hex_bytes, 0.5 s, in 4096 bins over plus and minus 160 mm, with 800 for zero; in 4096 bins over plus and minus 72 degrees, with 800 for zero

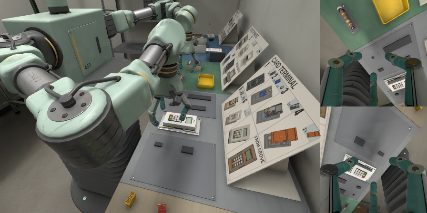R 13 343 415, 0 100 0, -97 0 26, 82, tips 0 -49 146, 43 25 146, -42 25 147. L 113 352 789, 0 100 0, 97 0 -25, 62, tips 0 39 147, 34 -19 147, -34 -20 147. Base. Camera 486, -2 60 80, 100 3 0

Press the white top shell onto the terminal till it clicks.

80B8037FF8008008006B18008008008008008008008008008008008008008008008F2800800800800800800800800800800800800
